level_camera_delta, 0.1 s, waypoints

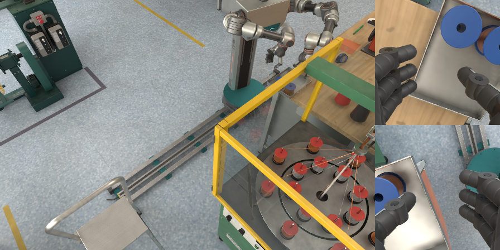R 515 1261 1483, -21 98 -2, -41 -7 91, 49, tips 0 -34 145, 23 32 146, 0 32 146, -23 32 146. L 675 1245 1361, -5 98 -17, -84 6 54, 46, tips 0 32 145, 23 -32 147, 0 -32 147, -23 -32 147. Base. Camera 2277, -4 79 61, 100 5 0

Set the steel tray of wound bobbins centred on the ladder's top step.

R521510504501490501501t500500500i500500500m500500500r500500500 L508516494497512500504t500502500i500498500m500498500r500498500 B500500500
